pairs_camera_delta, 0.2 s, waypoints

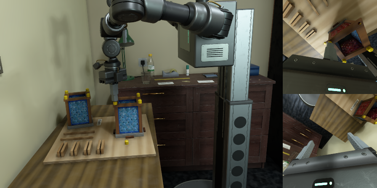R -135 -291 1415, 5 96 27, -66 23 -71, 110. L -111 17 1068, 4 96 27, 71 -22 66, 0. Base. Camera 488, -5 -96 -27

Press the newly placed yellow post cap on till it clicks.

R: position x=+0 y=+0 z=+0 | L: position x=+1 y=+10 z=+2 rotation rx=+0.0 ry=+0.0 rz=-0.1 grip=+1 | base forward=+0 left=+0 turn_left=+0.0
